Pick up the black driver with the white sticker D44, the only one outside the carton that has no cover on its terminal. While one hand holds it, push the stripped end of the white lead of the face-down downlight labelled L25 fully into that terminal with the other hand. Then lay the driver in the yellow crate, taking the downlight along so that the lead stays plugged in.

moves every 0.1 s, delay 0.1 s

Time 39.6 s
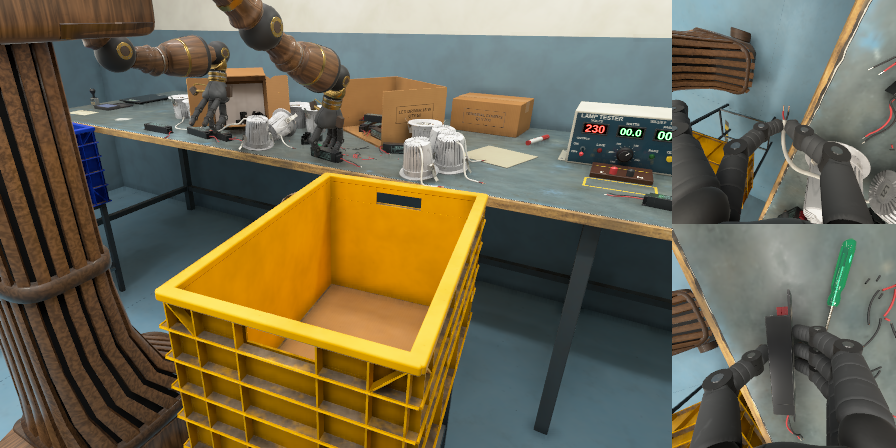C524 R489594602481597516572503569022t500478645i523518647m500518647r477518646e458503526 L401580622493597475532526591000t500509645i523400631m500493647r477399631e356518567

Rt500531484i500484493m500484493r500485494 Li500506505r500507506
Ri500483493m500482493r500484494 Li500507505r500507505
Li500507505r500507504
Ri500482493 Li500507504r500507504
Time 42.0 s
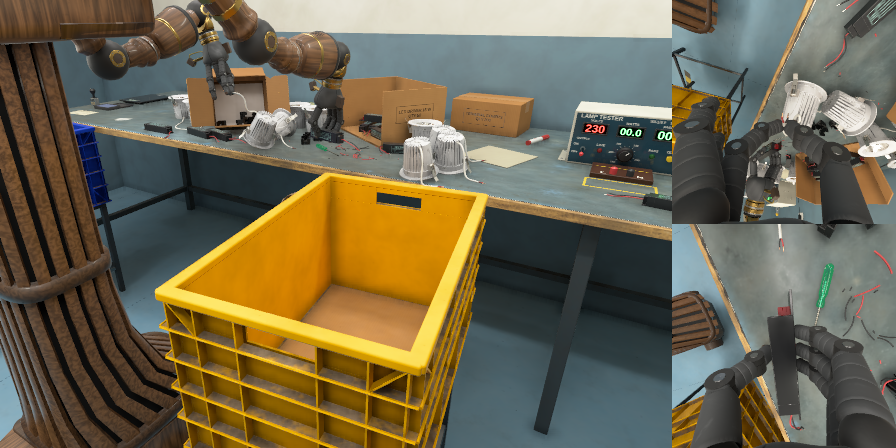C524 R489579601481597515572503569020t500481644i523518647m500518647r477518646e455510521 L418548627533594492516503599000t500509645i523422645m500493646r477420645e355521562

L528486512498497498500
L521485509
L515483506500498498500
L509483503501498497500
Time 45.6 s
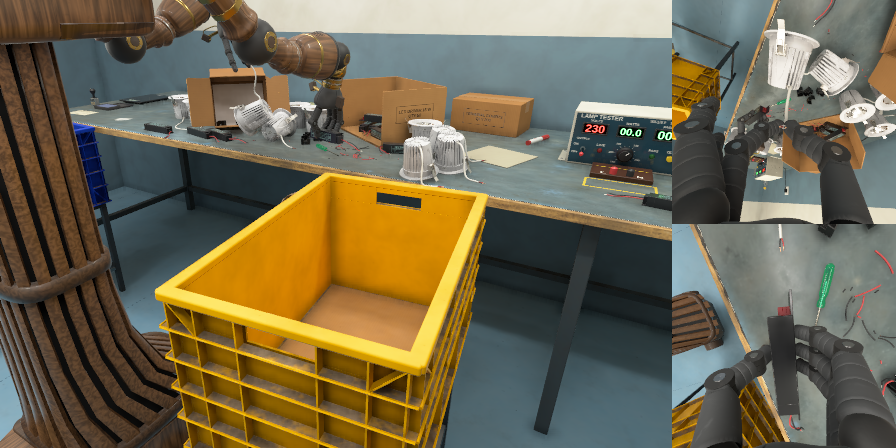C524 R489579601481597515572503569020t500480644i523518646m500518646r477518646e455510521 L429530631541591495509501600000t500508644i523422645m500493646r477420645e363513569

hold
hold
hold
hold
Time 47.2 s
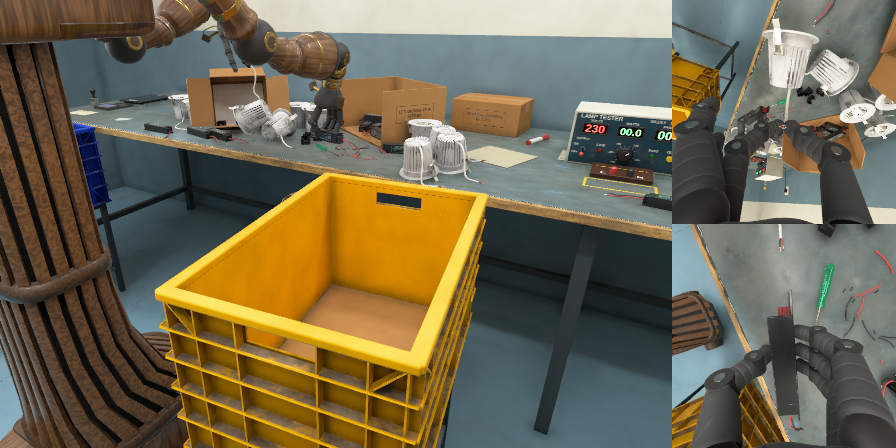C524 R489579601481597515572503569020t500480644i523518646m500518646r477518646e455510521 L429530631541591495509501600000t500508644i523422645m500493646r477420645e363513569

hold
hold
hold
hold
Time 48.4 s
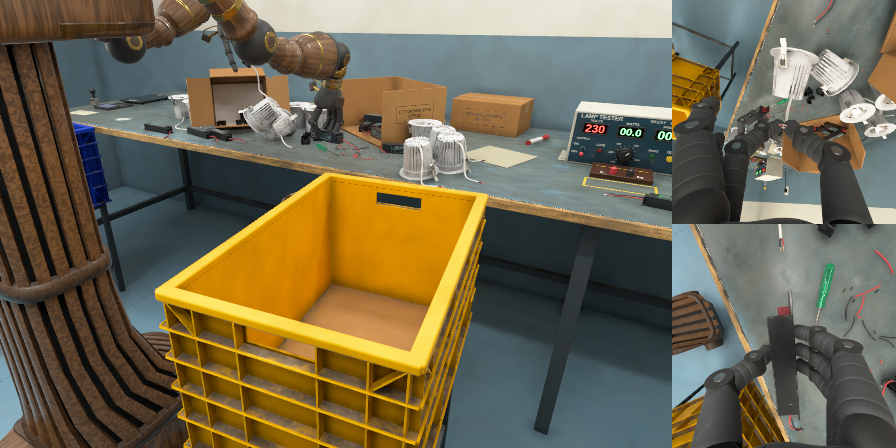C524 R489579601481597515572503569020t500480644i523518646m500518646r477518646e455510521 L429530631541591495509501600000t500508644i523422645m500493646r477420645e363513569

hold
hold
hold
hold
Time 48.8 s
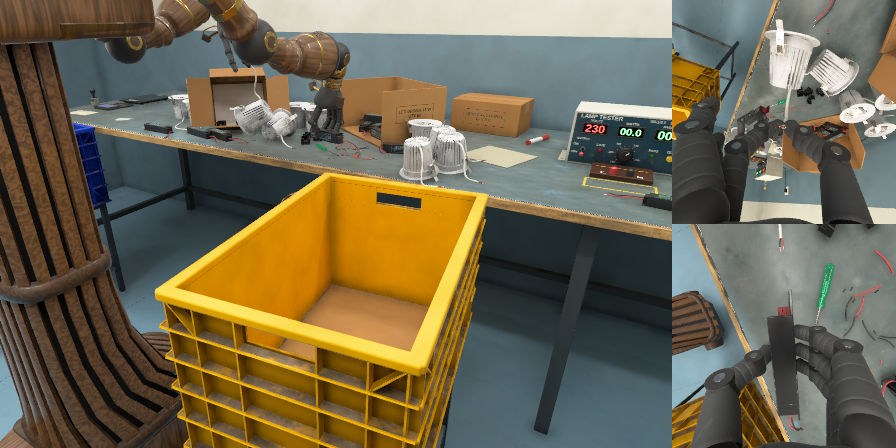C524 R489579601481597515572503569020t500480644i523518646m500518646r477518646e455510521 L429530631541591495509501600000t500508644i523422645m500493646r477420645e362513569

hold
hold
hold
hold
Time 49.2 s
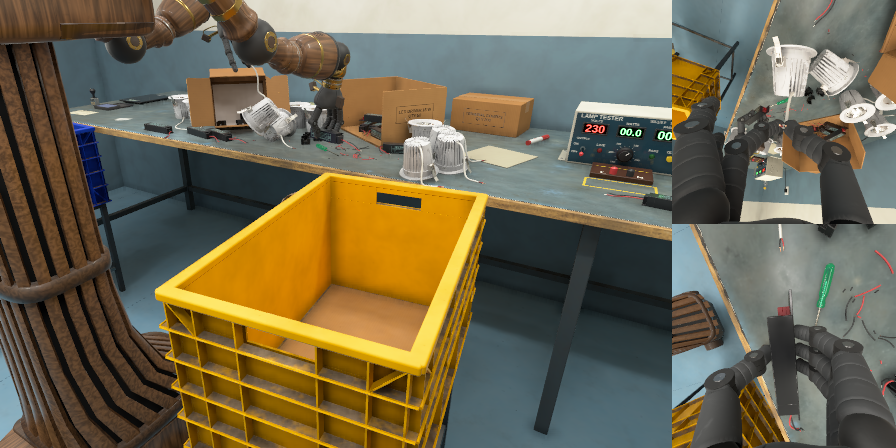C524 R489579601481597515572503569020t500480644i523518646m500518646r477518646e455510521 L429530631541591495509501600000t500508644i523422645m500493647r477420645e363513569

hold
hold
hold
hold
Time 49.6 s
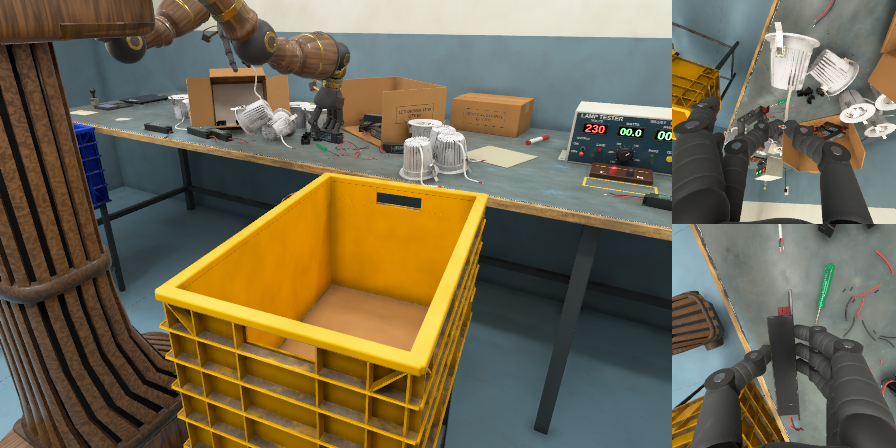C524 R489579601481597515572503569020t500480644i523518646m500518646r477518646e455510521 L429530631541591495509501600000t500508644i523422645m500493647r477420645e363513569

hold
hold
hold
hold
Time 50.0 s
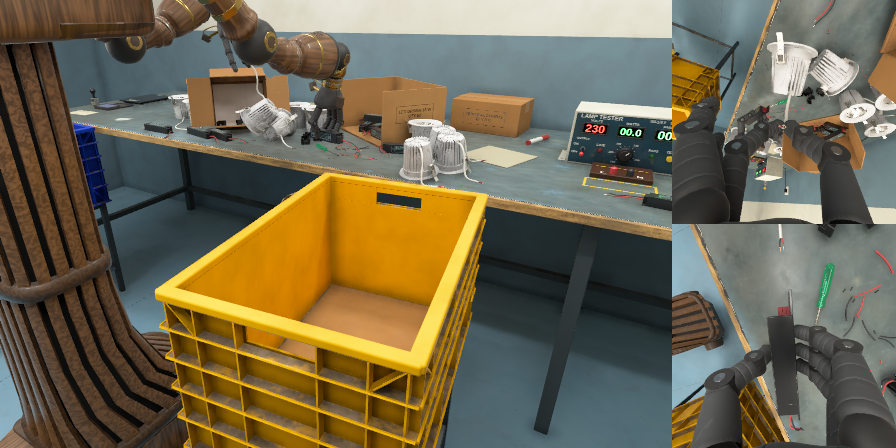C524 R489579601481597515572503569020t500480644i523518646m500518646r477518646e455510521 L429530631541591495509501600000t500508644i523422645m500493647r477420645e363513569

R497499499500502501500 L499498500
R494498497499505503500 L497498500501499500500
R492498496499506505500 L494497501502499500500
R491499495499507505500 L491496501503498500500
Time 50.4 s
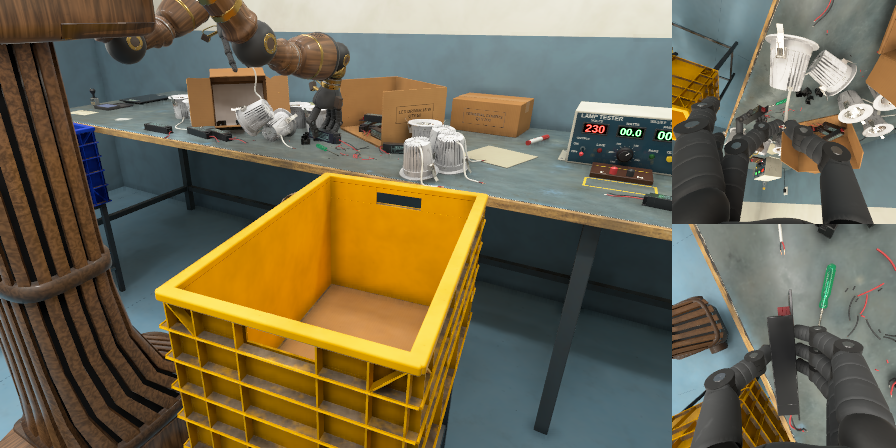C524 R487579600477596516576507565020t500480644i523518646m500518646r477518646e454511519 L428530632541591497508500600000t500508644i523422645m500493647r477420645e362514568

R488498494498510506500 L485495501505497500500
R485498493498512508500 L480495501506496501500
R482498493497513510500 L473494502507495501500
R480496492496514512500 L468493502509493501500
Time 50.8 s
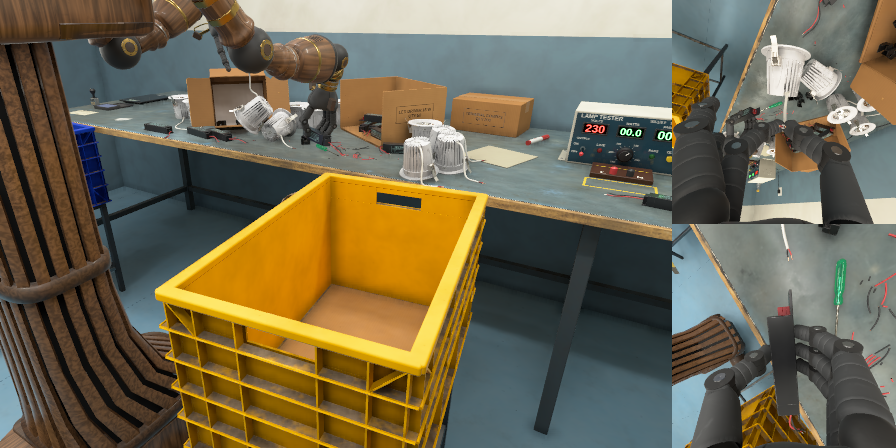C524 R480579598469593517585519550020t500480644i523518646m500518646r477518646e452515516 L420528633540591508502491600000t500508644i523422645m500493647r477420645e358518565

R479494491496515513500 L463493498510491501500
R478492489496515514500 L459495493509490502500
R477488489496514515500 L457499488507489502500
R476486489495514515500 L457503485505488502500
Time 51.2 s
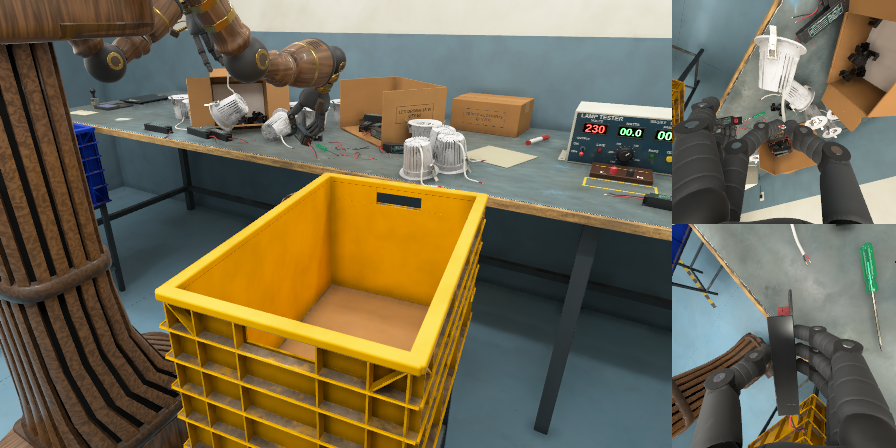C524 R470575594454586520587540528020t500480644i523518646m500518646r477518646e451520510 L402526631536590526487478597000t500508644i523422645m500493647r477420645e349526556

R475483490495513515500 L459509481503487502500
R475481491496512515500 L463515477500487502500
R475479490496510516500 L469522474496487502500
R475478489496509516500 L474528472492486501500
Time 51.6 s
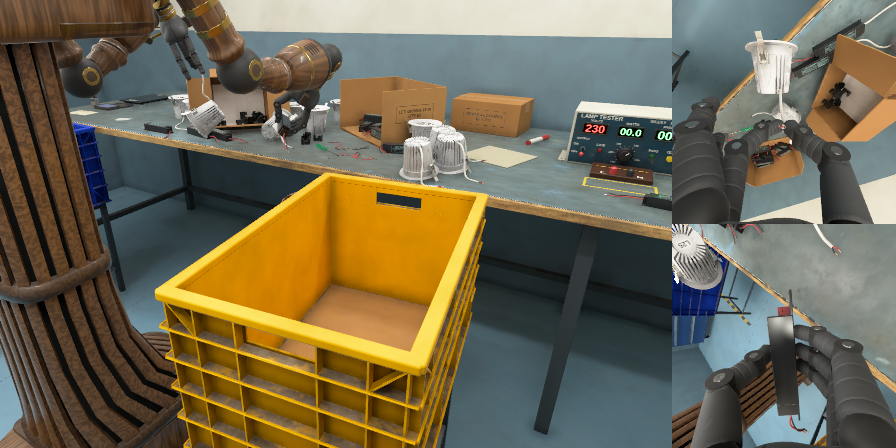C524 R460568590441577525581558511020t500480644i523518646m500518646r477518646e448523504 L387532623529590532471476593000t500508644i523422645m500493647r477420645e341532546

R475479487495508516500 L481534472489486501500
R474481485494508516500 L487539472487486501500
R475483484492507516500 L493542474485486501500
R475486482491506516500 L498544476483487501500
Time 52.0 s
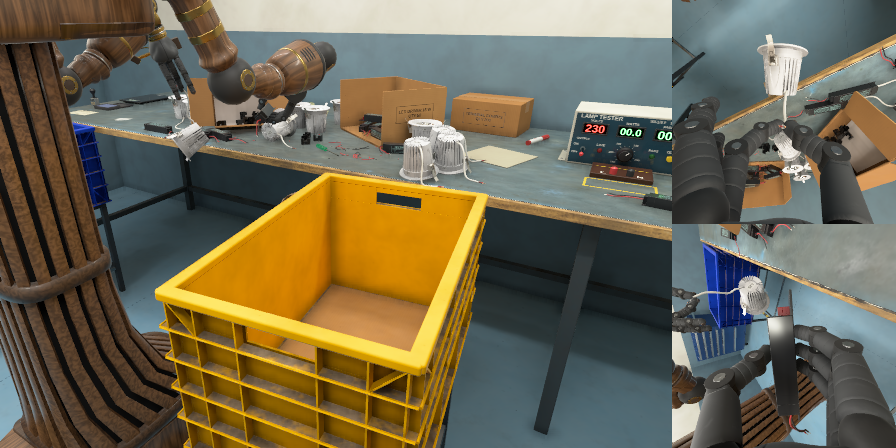C524 R446558584426562527562578493020t500480644i523518646m500518646r477518646e444528495 L378551609520596519449494586000t500508644i523422645m500493647r477420645e332535531

R476491482489507516500 L502545478482487502500
R477496480487507516500 L505546479481486503500
R478500480486506515500 L507546481480485505500
R480503480485505514500 L509545484480485506500
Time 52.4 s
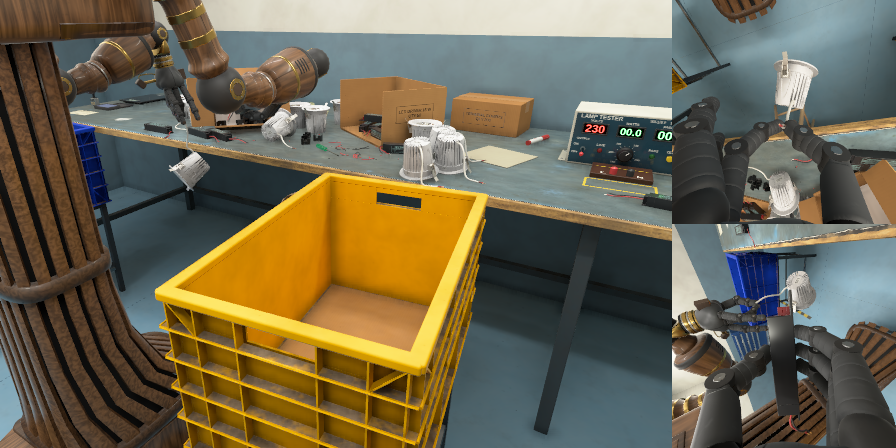C524 R436555575416548525541587472020t500480644i523518646m500518646r477518646e440532487 L380572600513599494432514572000t500508644i523422645m500493647r477420645e332535530

R481504481484505513500 L510543485480485507500
R481506481484506512500 L511541485480485508500
R482508481484505512500t500528488i500481492r500483493 L512538483479485509500
R482510481483505511500 L512534481478486510500
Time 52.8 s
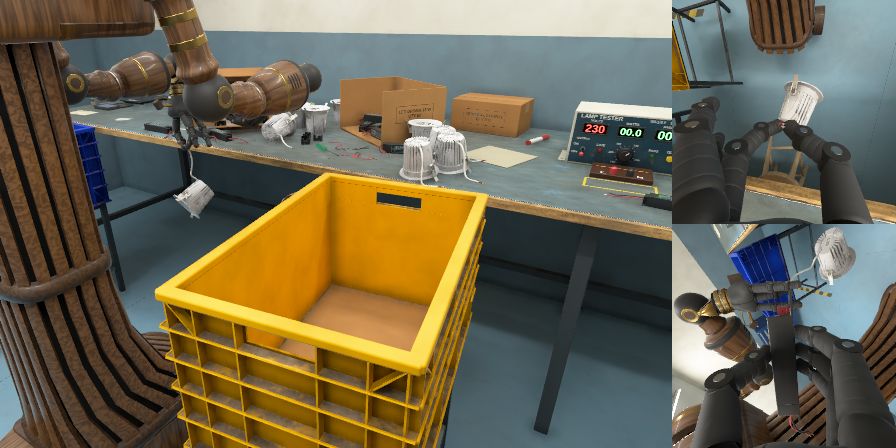C524 R427558567410537522521583448020t500480644i523518646m500518646r477518646e435534480 L385591592505593465415522547000t500508644i523422645m500493647r477420645e337534539

R482511481482505511500 L511529478477486511500
R482511482483504511500 L511526474477487511500
R482511482483504510500 L510521470477488510500
R481512482482504510500 L508515467478489510500
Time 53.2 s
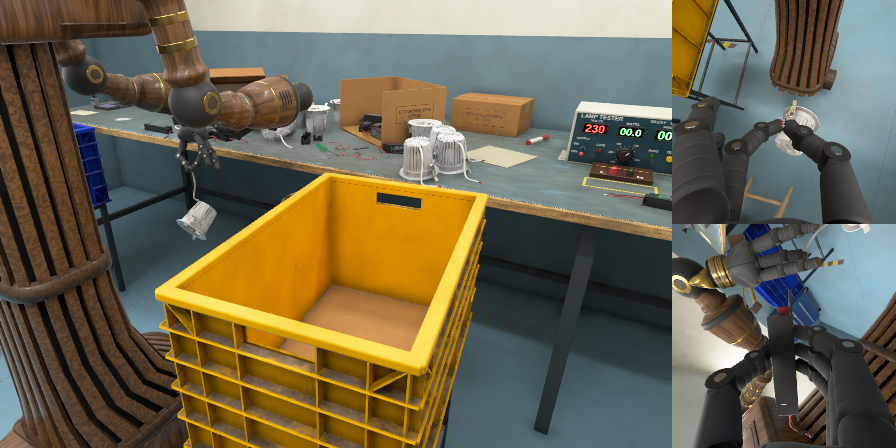C524 R419563559406527520504567426020t500480645i523517646m500517646r477518646e429536474 L390603580500575434404518521000t500508644i523422645m500493647r477420645e343529552

R479514483482504510500 L507511465479490510500
R478516484482503509500 L507508464480491508500
R477516486484503508500 L505505466483493507500
R476516488486503507500 L503503469485494506500
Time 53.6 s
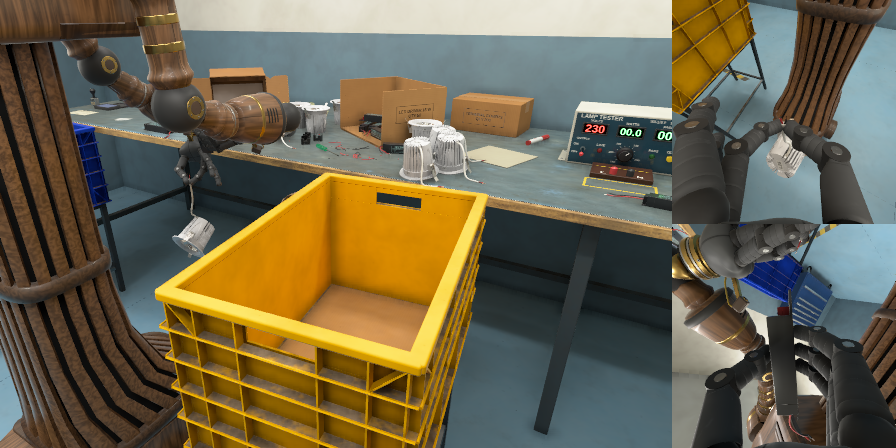C524 R409570552404519519491545411020t500480645i523517646m500517646r477518646e422536469 L392606564501552415400508504000t500508644i523422645m500493647r477420645e349525559

R476515493490502505500 L502501473488495504500
R478513498495501502500 L501500478491496503500
R481510502 L501499485493497503500
R484508502 L500499490495498502500
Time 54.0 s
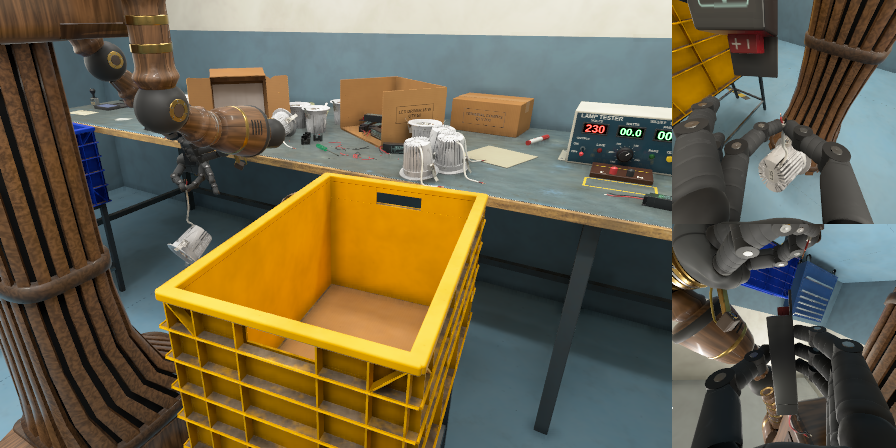C524 R399576550403516520487535407020t500480645i523517646m500517646r477518646e416536469 L393606554504539408400502497000t500508644i523422645m500493647r477420645e351523562

R488506502 L500499494497499501500
R491504503 L500499496
R495502502
R498500500
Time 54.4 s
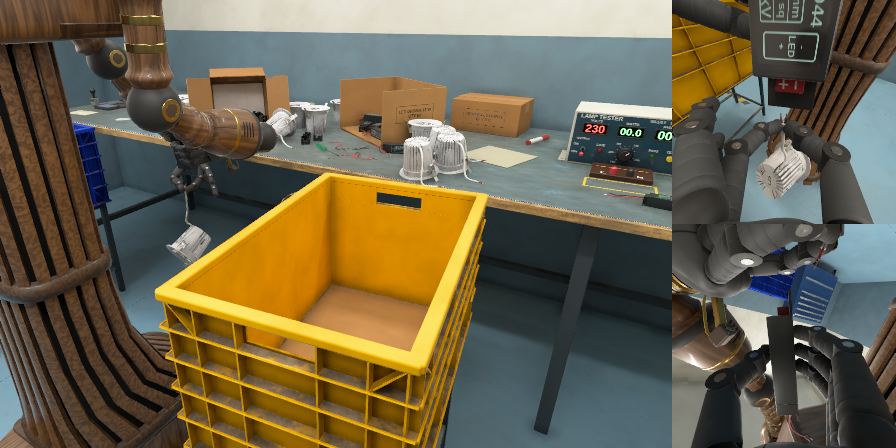C524 R395578552403516520487536407020t500480645i523517646m500517646r477518646e413536471 L393606552504536407400501496000t500508644i523422645m500493647r477420645e352523561

hold
hold
hold
hold
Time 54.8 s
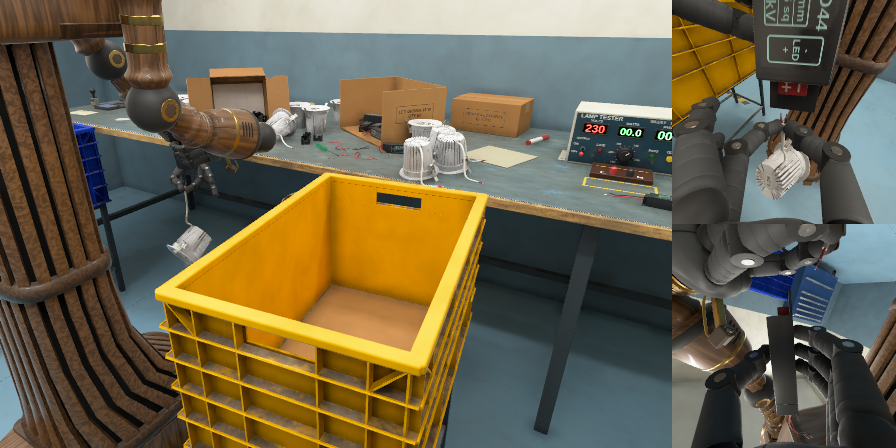C524 R395578552403516520487536407020t500480645i523517646m500517646r477518646e412536471 L393606552504536407400501496000t500508644i523422645m500493647r477420645e352523562

hold
hold
hold
hold
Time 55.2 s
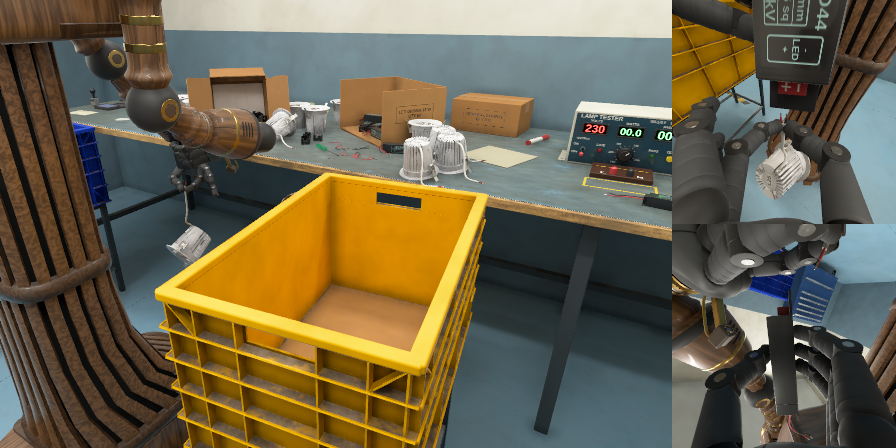C524 R395578551403516520487536407020t500480645i523517646m500517646r477518646e412536471 L393606552504536407400501496000t500508644i523422645m500493647r477420645e352523561

hold
hold
R500499499501500500500
Rt500529486i500482493
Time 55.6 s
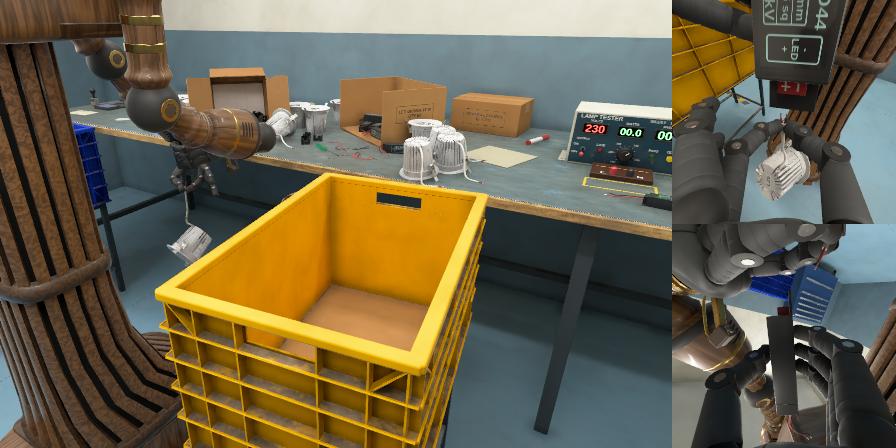C524 R395578551403516520487536408020t500480645i523517646m500517646r477518646e412536470 L393606552504536407400501496000t500508644i523422645m500493647r477420645e352523561

hold
hold
hold
R499500500
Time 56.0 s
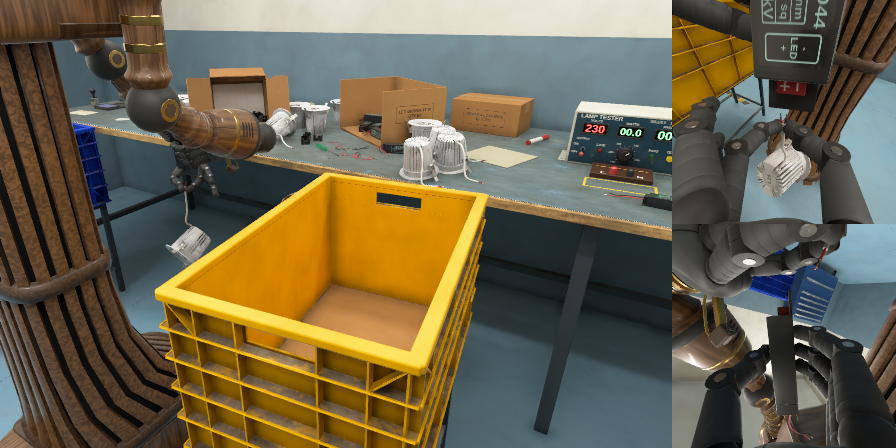C524 R395578551403516520487536408020t500480645i523517646m500517646r477518646e413536470 L393606552504536407400501496000t500508644i523422645m500493647r477420645e352523561

hold
hold
hold
hold
